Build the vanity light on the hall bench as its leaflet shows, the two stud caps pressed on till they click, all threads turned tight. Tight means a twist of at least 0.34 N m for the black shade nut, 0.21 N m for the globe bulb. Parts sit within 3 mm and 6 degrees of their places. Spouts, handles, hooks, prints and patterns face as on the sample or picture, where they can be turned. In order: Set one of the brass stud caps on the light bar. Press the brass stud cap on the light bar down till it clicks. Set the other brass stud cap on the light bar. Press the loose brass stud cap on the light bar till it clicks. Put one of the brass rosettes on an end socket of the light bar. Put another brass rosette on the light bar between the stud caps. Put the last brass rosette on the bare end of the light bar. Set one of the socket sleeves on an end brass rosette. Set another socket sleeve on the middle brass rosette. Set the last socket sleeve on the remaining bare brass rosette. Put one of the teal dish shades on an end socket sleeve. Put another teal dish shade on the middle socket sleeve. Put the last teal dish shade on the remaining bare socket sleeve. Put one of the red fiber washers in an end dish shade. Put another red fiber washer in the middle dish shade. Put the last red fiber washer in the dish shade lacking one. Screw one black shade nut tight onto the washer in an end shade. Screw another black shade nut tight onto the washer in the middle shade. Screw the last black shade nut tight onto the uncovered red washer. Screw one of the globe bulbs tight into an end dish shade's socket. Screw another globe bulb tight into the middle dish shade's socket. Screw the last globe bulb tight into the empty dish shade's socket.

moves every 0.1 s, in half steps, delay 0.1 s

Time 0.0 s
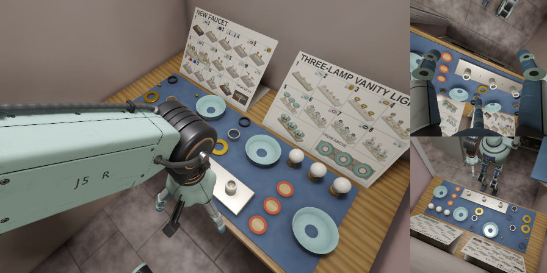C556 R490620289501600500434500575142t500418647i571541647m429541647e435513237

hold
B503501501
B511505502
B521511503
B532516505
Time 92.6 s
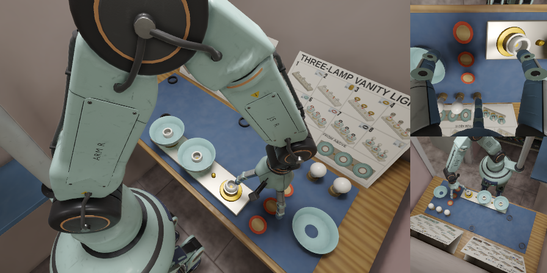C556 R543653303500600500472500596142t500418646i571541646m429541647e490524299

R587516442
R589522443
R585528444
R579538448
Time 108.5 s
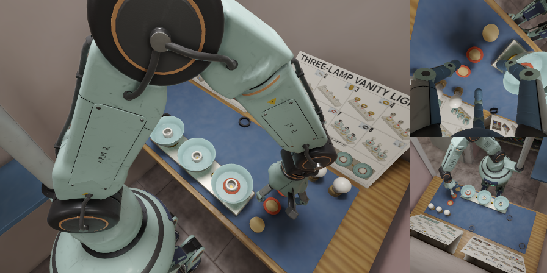C556 R547656302499600500422499562075t500454647i539523647m460523647e492526299

R506598496
R502576498
R500550500
R498524500
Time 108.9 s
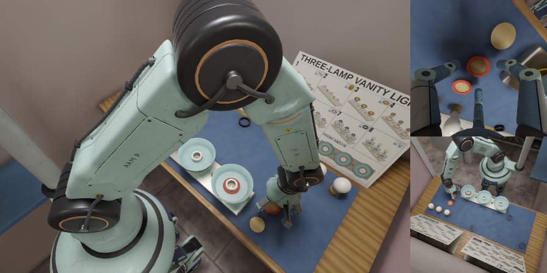C556 R548673302500600500422499562075t500454647i539523647m460523647e503536301

R498508500
hold
hold
hold
R500514500t500512500i490494500m510494500
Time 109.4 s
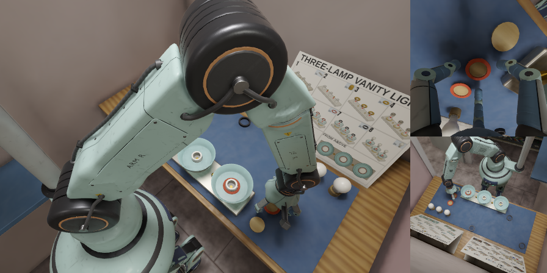C556 R548674302500600500422500562075t500454647i539523647m460523647e504536301

R502528500
R502526498t500504500i497498500m504498500
R500514498t500504499i494496499m506497499
Rt500503500i497498500m503498500
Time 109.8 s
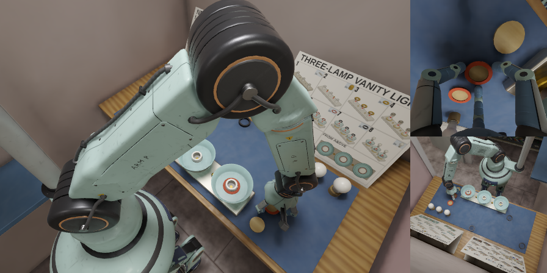C556 R548678301500600500422500562058t500463647i532519647m468518647e507539301

Rt500505499i495497499m505497499
Rt500504499i495497499m505497499
Rt500505499i494497498m506497498
hold
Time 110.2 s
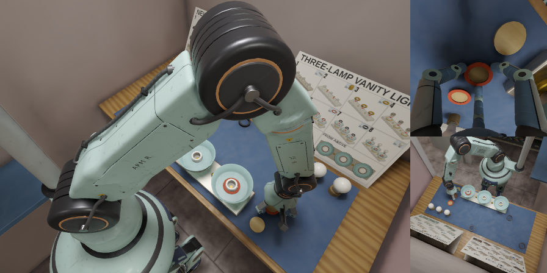C556 R548679301500600500422500562051t500467646i529517646m471517646e507539301

hold
hold
R500482500t500506498i493496498m507496498
R500460502i492496498m508496498
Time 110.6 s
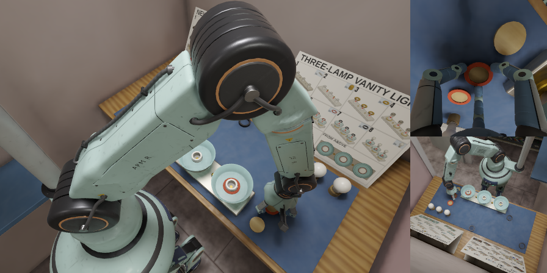C556 R548677301500600500422500562050t500467646i529517646m471517646e506538301

R498430504
R492408506t500506499i492495498m508495498
R479396511t500507498i491495497m509495497
R467400520
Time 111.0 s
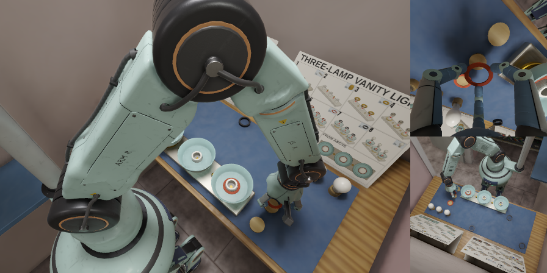C556 R546659303500600500422500562050t500467646i529517646m471517646e493527300

R446422535i492495498m508495498
R425448548t500506499
R413474558
R407490559i493496498m507496498
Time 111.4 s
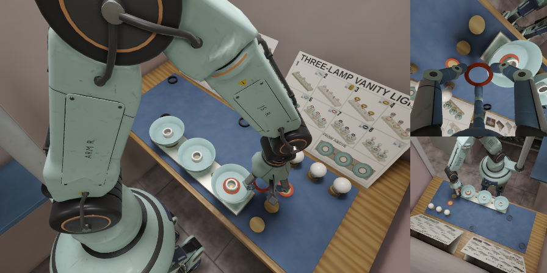C556 R531646313501600500422501562050t500467647i529516646m471517646e476517302

R405496561t500505498m506496498
R407496561t500504499i495498499m505497499
R407498561t500503499i496498499m503498499
R407498559m504498499
